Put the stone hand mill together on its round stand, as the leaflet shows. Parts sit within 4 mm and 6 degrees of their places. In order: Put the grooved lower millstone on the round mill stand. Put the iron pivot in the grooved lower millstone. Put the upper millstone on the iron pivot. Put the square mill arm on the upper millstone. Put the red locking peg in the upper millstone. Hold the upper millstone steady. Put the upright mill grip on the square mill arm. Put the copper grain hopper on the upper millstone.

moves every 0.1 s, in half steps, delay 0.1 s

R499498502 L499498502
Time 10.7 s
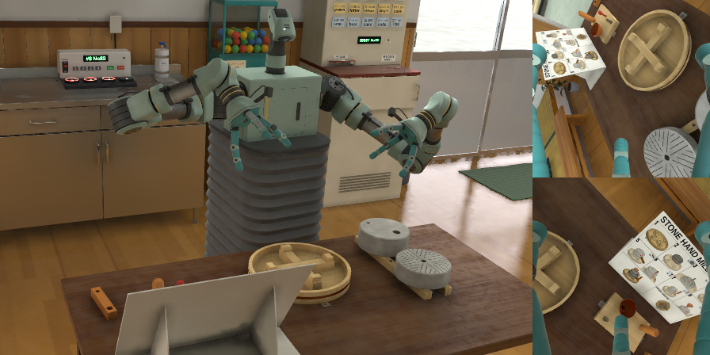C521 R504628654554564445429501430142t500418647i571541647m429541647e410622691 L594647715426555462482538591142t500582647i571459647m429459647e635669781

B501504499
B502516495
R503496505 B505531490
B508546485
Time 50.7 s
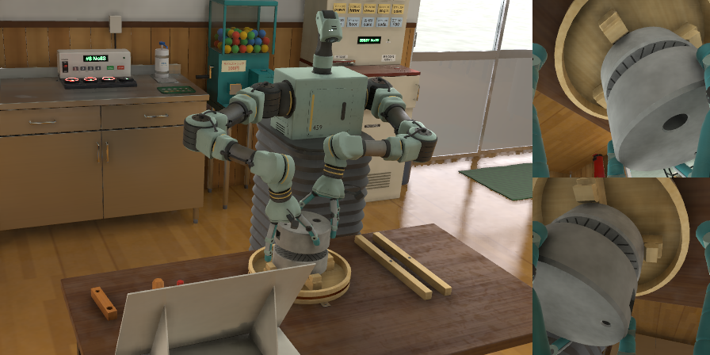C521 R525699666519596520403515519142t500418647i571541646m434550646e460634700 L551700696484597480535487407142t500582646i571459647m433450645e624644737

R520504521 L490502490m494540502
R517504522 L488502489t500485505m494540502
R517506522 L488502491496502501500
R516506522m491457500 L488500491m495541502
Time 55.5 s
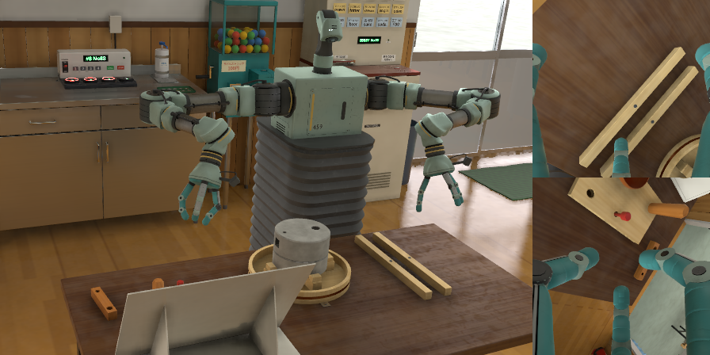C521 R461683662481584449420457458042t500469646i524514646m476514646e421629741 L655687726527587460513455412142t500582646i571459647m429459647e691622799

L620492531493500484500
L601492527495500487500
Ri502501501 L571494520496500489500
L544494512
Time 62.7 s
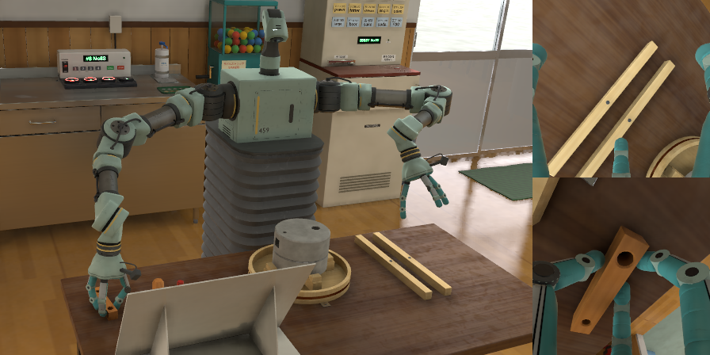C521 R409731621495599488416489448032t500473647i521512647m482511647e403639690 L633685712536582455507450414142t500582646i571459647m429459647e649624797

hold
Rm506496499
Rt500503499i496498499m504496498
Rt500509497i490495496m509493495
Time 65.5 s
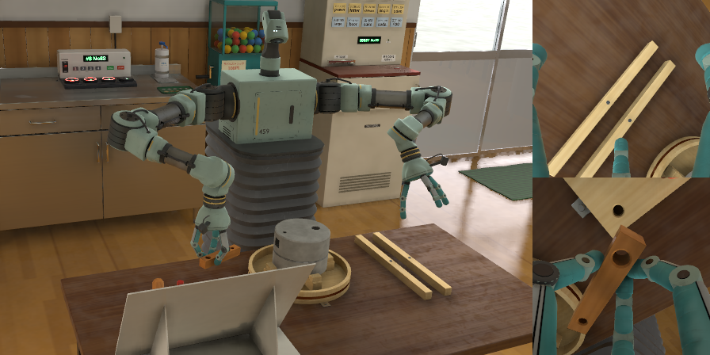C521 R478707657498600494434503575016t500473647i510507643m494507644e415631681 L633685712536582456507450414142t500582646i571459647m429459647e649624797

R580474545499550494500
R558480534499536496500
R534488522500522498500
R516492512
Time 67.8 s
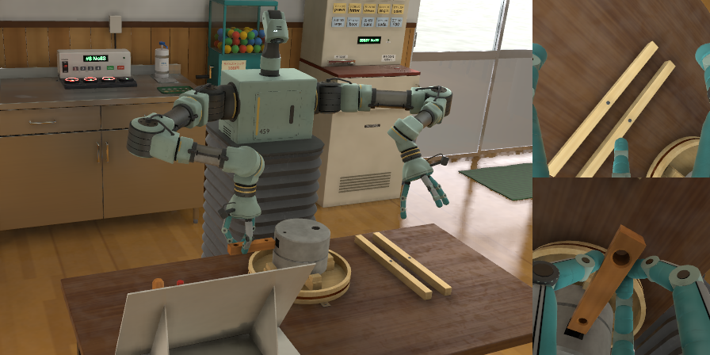C521 R493703665498600493461506592017t500473647i510507643m494507644e425632676 L633685712536582455507450414142t500582646i571459647m429459647e649624797

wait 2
R502498502
R503498505
R507498506
R510498509
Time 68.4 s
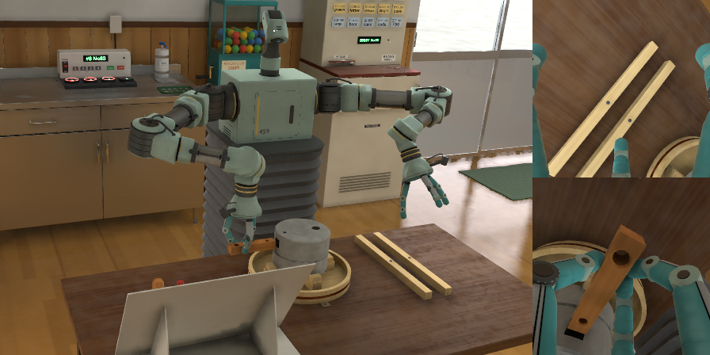C521 R494703666498600493461506592017t500473647i510507643m494507644e426632676 L633685712536582455507450414142t500582646i571459647m429459647e649624797

R514498509
R518498510
R520498511
R524496514
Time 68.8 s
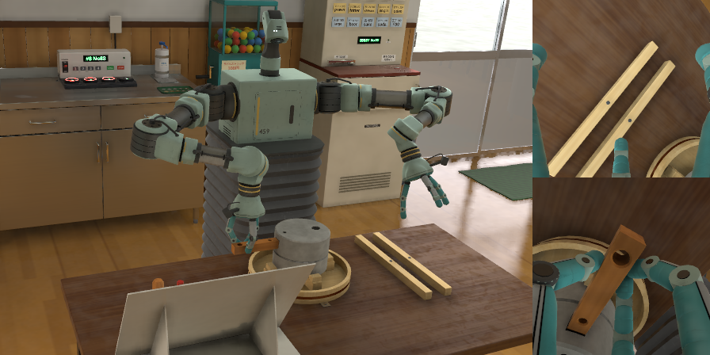C521 R497704667498600493461506592017t500473647i510507643m494507644e429633675 L633685712536582455507450414142t500582646i571459647m429459647e649624797

R526496514
R527496514
R529498515
R527498514
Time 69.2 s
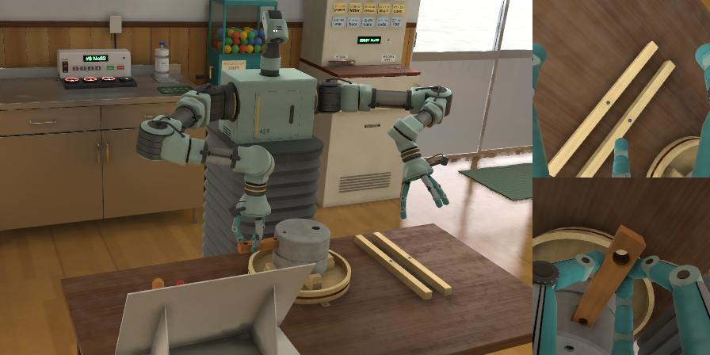C521 R501703669498600493461506592017t500473647i510507643m494507644e433633673 L633685712536582455507450414142t500582646i571459647m429459647e649624797

R526498514
R522498511
R518498510
R511498507
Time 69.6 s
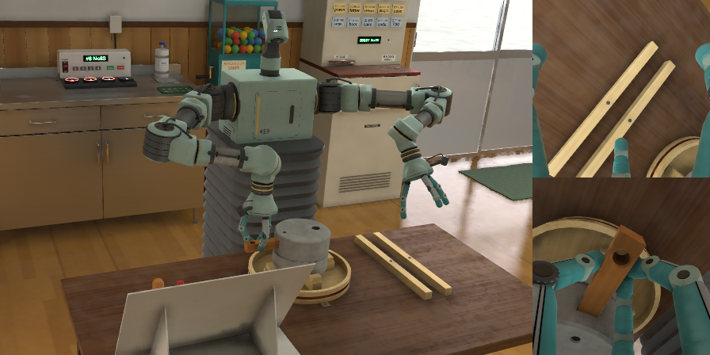C521 R505703671498600493461506592017t500473647i510507643m494507644e436633672 L633686712536582455507450414142t500582646i571459647m429459647e649624797

R507498506500498498500
hold
hold
hold
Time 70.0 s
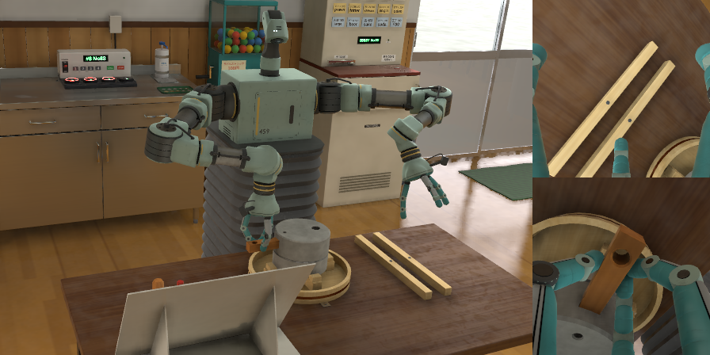C521 R506704671498600493460506592017t500473647i511507643m495507644e438634672 L633685712536582455507450414142t500582646i571459647m429459647e649624797

hold
R502496502500500500500t500514495i502494500m501494499
Rt500505499i501498500m499497500
Rt500499500i501500500m499500500
Rt500498500i502501500m497501500
Rt500497499i503502500m496501500
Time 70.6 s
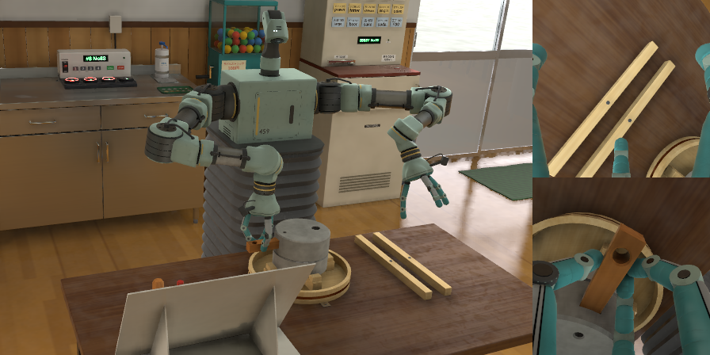C521 R506703671498600493461506592020t500470647i512508643m494508644e438634672 L633685712536582455507450414142t500582646i571459647m429459647e649624797

Rt500497499i504502500m495502500
Rt500496500i509505502m484506502
Rt500499500i509505502m485506502
Rt500502500i508504502m488504502
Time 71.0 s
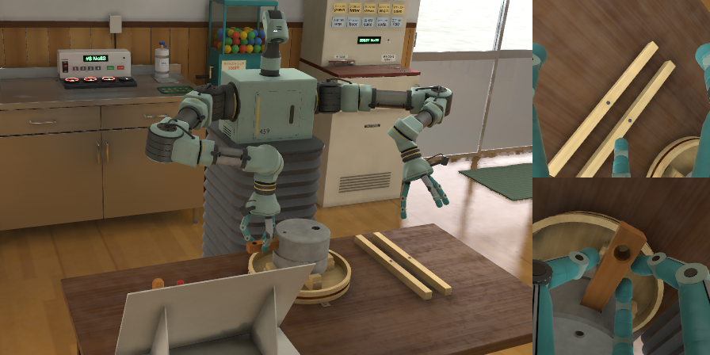C521 R507703671498600493460506592036t500467647i519512645m482513645e438634672 L633686712536582455507450414142t500582646i571459647m429459647e649624797

Rt500504500m494502501
Ri503501501
hold
hold
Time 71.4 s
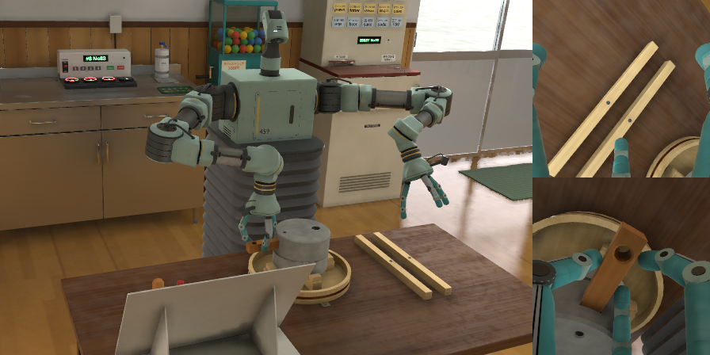C521 R507703671498600493460506592041t500470647i524514646m476515646e438634672 L633686712536582455507450414142t500582646i571459647m429459647e649624797

R498490502m499500501
R498480502
R496462501498500500500m499500500
R488446497494500499500t500505500i497498501m504497500
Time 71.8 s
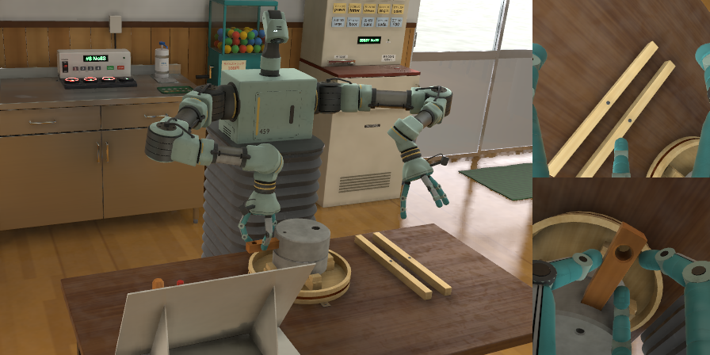C521 R506702671498600493460506592042t500470647i524514646m475515647e438633672 L633686712536582455507450414142t500582646i571459647m429459647e649624797

R473434486485498495500t500506500m505497500
R451432472474498490500i496498500
R424444454464498488500t500504499i495497498m505497498
R401460441458500486500t500501500i498499500m501499500
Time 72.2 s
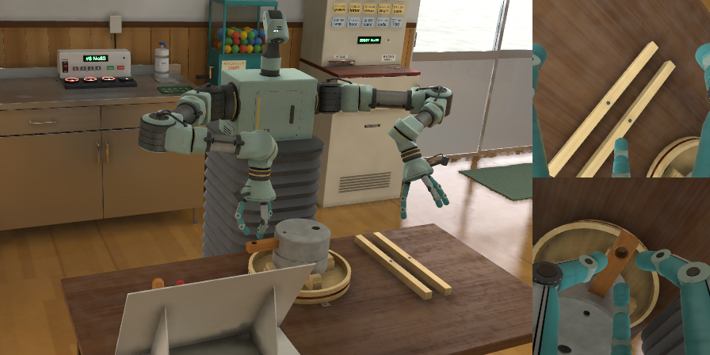C521 R500691667503598481460519590030t500477647i520512646m480512647e429626675 L633686712536582455507450414142t500582646i571459647m429459647e649624797

R384484431459500491500
R380504425462500495500
R382526424473502502500
R386542425485502505500e420520556
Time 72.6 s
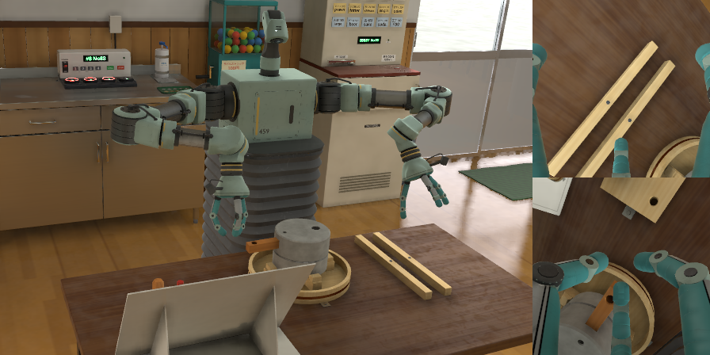C521 R482690654507592461461539584030t500477647i520512647m480511647e409627684 L633685712536582455507450414142t500582646i571459647m429459647e649624797

R390558426505502505500e441514544
R394566427523502505500
R401568430542500505500
R412562437550500505500
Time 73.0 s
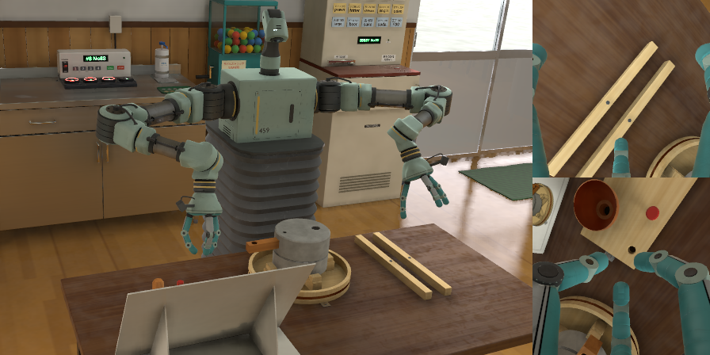C521 R467699643504594465461533586030t500477647i520512647m480511647e401629690 L633685712536582455507450414142t500582646i571459647m429459647e649624797

R433544452545500502500
R456528467535500500500
R477512484
hold
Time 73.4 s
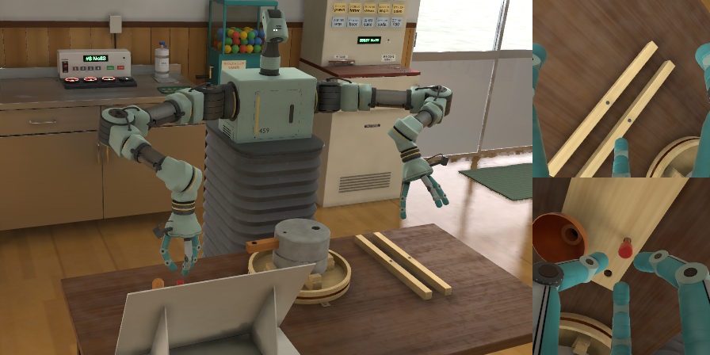C521 R455707636502600491461509592030t500477647i520512647m480511647e404631688 L633685712536582456507450414142t500582646i571459647m429459647e649624797

R498498502502500500500
hold
R500498502
hold
R500500502
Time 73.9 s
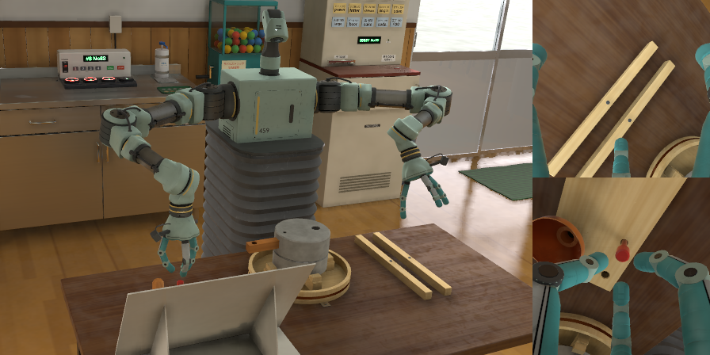C521 R455708636502600492461508592030t500477647i520512647m480511647e404631688 L633685712536582455507450414142t500582646i571459647m429459647e649624797

R500502502
R500508502
R500516502
R500524502
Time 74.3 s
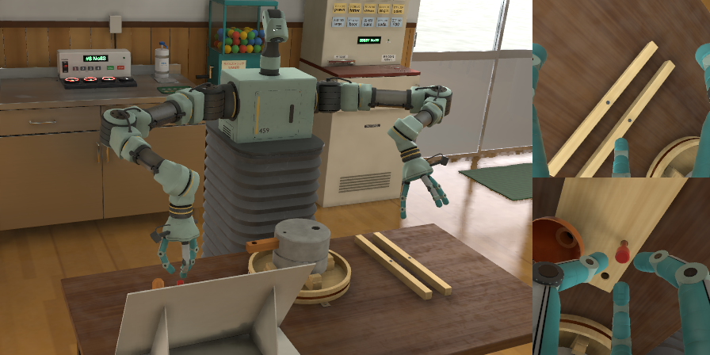C521 R455709636502600492461509592030t500477647i520512647m480511647e404631688 L633685712536582455507450414142t500582646i571459647m429459647e649624797

R500532502
R502534502
R502534502
R500528502t500506500i495497500m505497500
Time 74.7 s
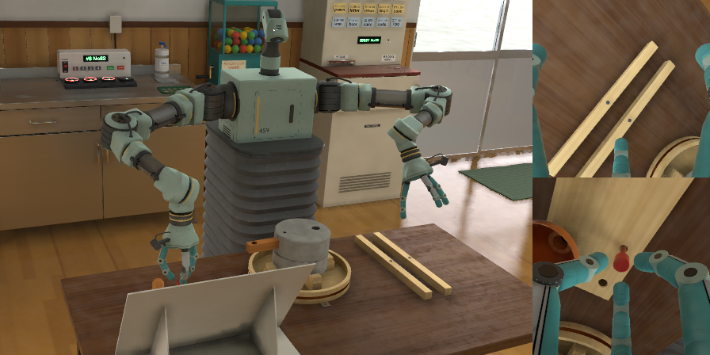C521 R455715636502600492461508592030t500477647i520512647m480511647e405634687 L633685712536582455507450414142t500582646i571459647m429459647e649624797

R500520502
R500510502t500506500i495497500m505497500
Rt500506500i495497500m506497500
Rt500506500i495497500m505497500
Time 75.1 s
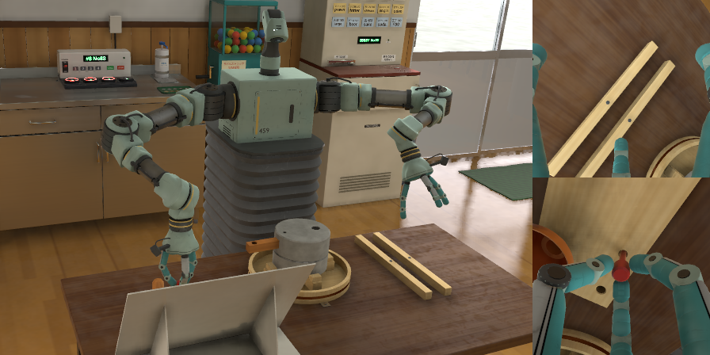C521 R455718635502600492461508592017t500484647i514508647m486508647e406635687 L633685712536582455507450414142t500582646i571459647m429459647e649624797

Rt500506499i495497499m506497499
Rt500503498i495497497m505497497
Rt500506496i491495494m509494494
Rt500509495i487493492m512492492
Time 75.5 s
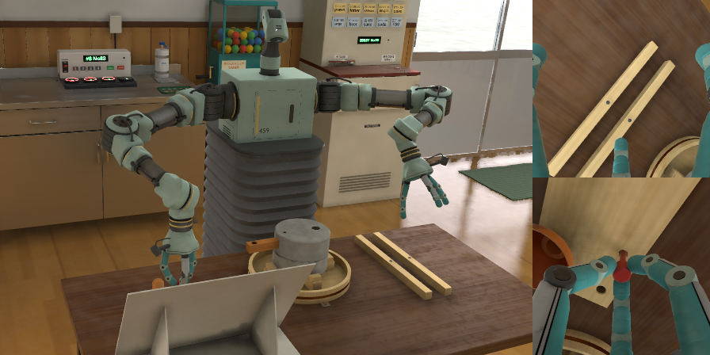C521 R455718636502600492461509592014t500485647i513508647m487508647e406635687 L633685712536582455507450414142t500582646i571459647m429459647e649624797

R500498502i488493493m512493493
hold
Ri489494494
hold
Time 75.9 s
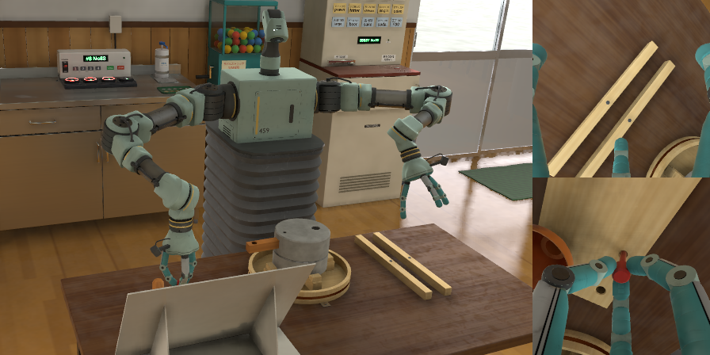C521 R455718636502600492461509592013t500486647i513507647m487507647e406635687 L633685712536582455507450414142t500582646i571459647m429459647e649624797

R500492502
R500486502
R500474502
R500462502
R500446502
